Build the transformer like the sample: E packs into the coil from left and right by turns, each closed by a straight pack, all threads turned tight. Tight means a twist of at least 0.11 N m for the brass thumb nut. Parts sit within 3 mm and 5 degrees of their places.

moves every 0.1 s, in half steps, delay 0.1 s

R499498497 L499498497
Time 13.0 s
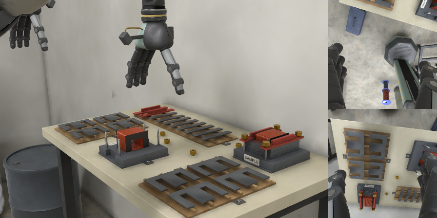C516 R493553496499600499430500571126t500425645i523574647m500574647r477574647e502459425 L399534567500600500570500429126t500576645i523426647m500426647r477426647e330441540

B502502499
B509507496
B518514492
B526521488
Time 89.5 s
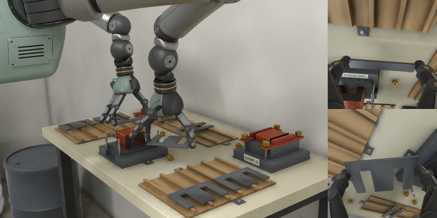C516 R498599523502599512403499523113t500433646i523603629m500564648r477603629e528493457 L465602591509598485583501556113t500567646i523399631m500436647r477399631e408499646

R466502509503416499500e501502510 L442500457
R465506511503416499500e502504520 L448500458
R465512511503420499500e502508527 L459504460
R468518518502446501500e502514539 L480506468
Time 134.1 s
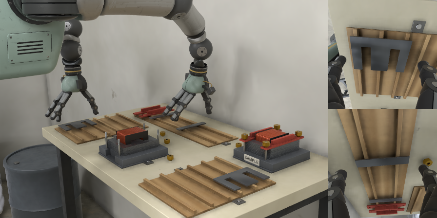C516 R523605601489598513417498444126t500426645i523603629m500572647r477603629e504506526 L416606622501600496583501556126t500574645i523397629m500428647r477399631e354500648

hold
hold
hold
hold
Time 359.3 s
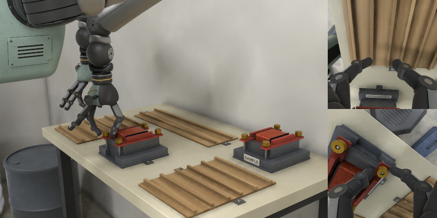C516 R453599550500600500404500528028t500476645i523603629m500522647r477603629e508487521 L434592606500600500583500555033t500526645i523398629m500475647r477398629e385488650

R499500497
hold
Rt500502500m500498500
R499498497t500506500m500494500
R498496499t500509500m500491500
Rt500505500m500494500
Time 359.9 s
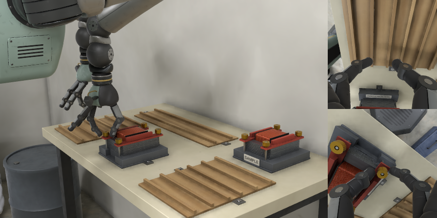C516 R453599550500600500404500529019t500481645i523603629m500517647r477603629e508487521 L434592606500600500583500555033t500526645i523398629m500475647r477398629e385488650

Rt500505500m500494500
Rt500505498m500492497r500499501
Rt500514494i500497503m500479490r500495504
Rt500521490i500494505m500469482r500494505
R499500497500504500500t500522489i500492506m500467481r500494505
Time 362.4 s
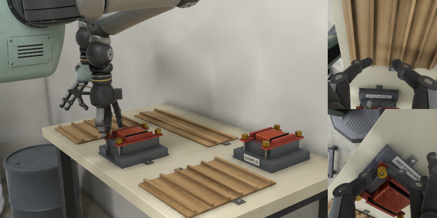C516 R453599550500600500519500598015t500482645i523581645m500515647r477578645e511496519 L434592606500600500583500555033t500526645i523398629m500475647r477398629e385488650

Rt500506498m500491497
Rt500499500m500500501
Rm500501500
R499498497
Rt500500499m500501499
Rt500498499m500503499
Rt500494499i500507496m500507499r500508496
Rt500493500i500512493m500506500r500514492
Rt500496500i500513492r500516491
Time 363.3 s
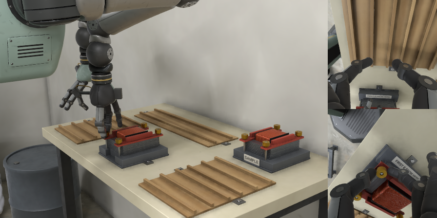C516 R453599550500600500518500598023t500478644i523584643m500519646r477581644e511496519 L434592606500600500583500555033t500526645i523398629m500475647r477398629e385488650

R499498497500494500500t500499501i500511492r500515490
R499498497500460500500i500508494r500512491
R499500497500422500500i500508493e495482504
R498500496499406497500t500501500i500506495r500505496
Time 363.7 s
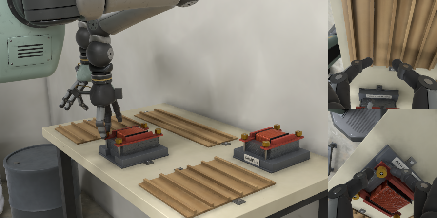C516 R453599550500600500498500600028t500476645i523598634m500522646r477599632e510494519 L434592606500600500583500555033t500526645i523398629m500475647r477398629e385488650

R499498494501404498500i500503497
R499498494500402500500i500504496
R500498496500400500500e492478505
R500500496500402500500
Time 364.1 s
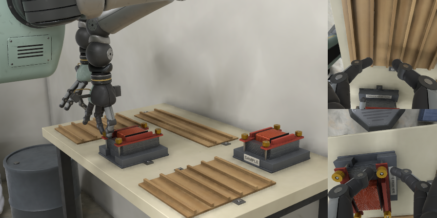C516 R453599550500600500432500573028t500476645i523599632m500522646r477602629e509490520 L434592606500600500583500555033t500526645i523398629m500475647r477398629e385488650

R500500496500408500500
R499498497500442500500
hold
hold
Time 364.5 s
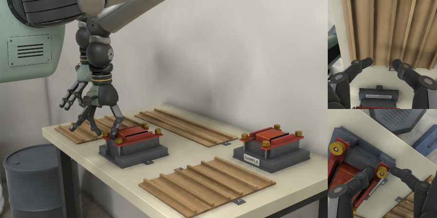C516 R453599550500600500404500529028t500476645i523599632m500522646r477602629e508488521 L434592606500600500583500555033t500526645i523398629m500475647r477398629e386488650

hold
Rt500504500i500503497m500497500
Rt500507500m500494500
Rt500510500m500491500
Rt500503499m500497499
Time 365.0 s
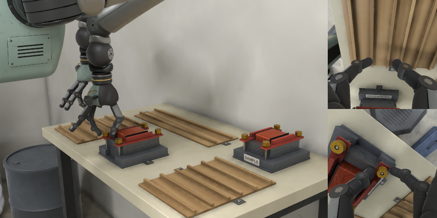C516 R453599550500600500404500529020t500480645i523598633m500518646r477602629e508488521 L434592606500600500583500555033t500526645i523398629m500475647r477398629e386488650

Rt500509496i500502498m500487495r500498502
Rt500517492i500499500m500476488r500495504
Rt500522489i500497503m500469483r500493506
Rt500521490i500496503r500493505
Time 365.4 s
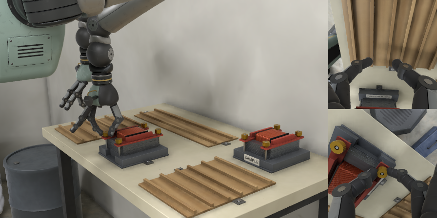C516 R453599550500600500404500529012t500484644i523595636m500514645r477598633e508488521 L434592606500600500583500555033t500526645i523398629m500475647r477398629e386488650

R499498497501510498500t500521490i500496503m500470484r500494505
R498496499501528498500i500496503r500493505
R498496499500540500500i500496503r500493504e500502500
R498496499500544500500r500495503
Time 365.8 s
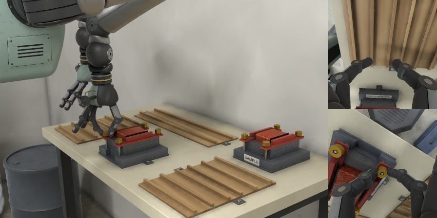C516 R453599550500600500411500545012t500484644i523590639m500514645r477590639e508489521 L434592606500600500583500555033t500526645i523398629m500475647r477398629e386488650

R498496499500546500500r500495503
R498498499500546500500r500494503
R498496499502546501500
R498496499502544501500
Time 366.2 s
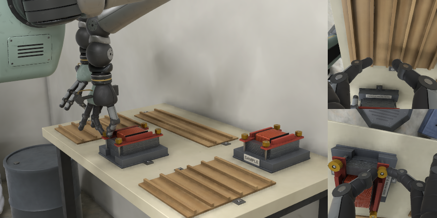C516 R453599550500600500431500573012t500484644i523589640m500514645r477583643e509491520 L434592606500600500583500555033t500526645i523398629m500475647r477398629e386488650

R498498499500544500500r500496502
R498496499500546500500
R498496499500536500500e501500498
hold
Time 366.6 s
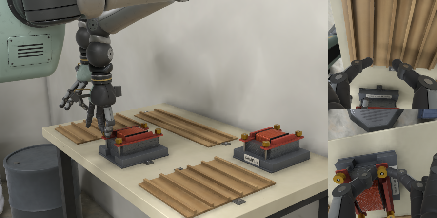C516 R453599550500600500457500590012t500484644i523589640m500513645r477579645e510493520 L434592606500600500583500555033t500526645i523398629m500475647r477398629e385488650

hold
hold
R500496500500516500500
R500496500500534500500
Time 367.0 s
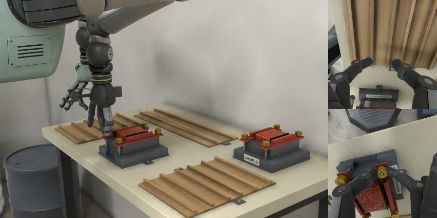C516 R453599550500600499463501593012t500484644i523589640m500513645r477579645e510493520 L434592606500600500583500555033t500526645i523398629m500475647r477398629e385488650

R500496500500540500500
R500496500501540498500
R498496499503540499500
R500496500502542501500
